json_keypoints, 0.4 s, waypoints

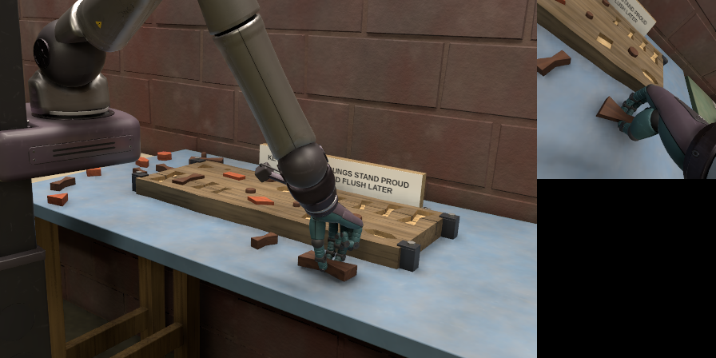R 364 -351 22, 0 0 -100, 99 12 0, 13, tips 15 34 124, 23 62 125, 6 62 125, -10 40 61, -21 40 55. Base. Camera -400 -976 444, 67 69 -27, 72 -69 3
{"arm": {"points": [363.4, -351.3, 141.8, 347.4, -353.5, 21.8, 380.3, -349.4, 21.9], "thumb": [15.2, 33.7, 123.9], "index": [23.4, 61.7, 125.1], "middle": [5.8, 62.0, 125.0], "ring": [-10.0, 39.8, 61.0], "little": [-20.9, 39.8, 54.9]}, "base": [0.0, 0.0, 0.000]}

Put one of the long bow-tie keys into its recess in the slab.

{"arm": {"points": [392.1, -350.2, 209.9, 382.6, -351.3, 89.9, 402.5, -349.9, 89.9], "thumb": [18.8, 63.2, 110.8], "index": [21.8, 48.1, 120.5], "middle": [5.2, 47.2, 118.3], "ring": [-10.0, 40.3, 57.8], "little": [-20.9, 39.7, 52.8]}, "base": [0.2, 0.1, 0.000]}
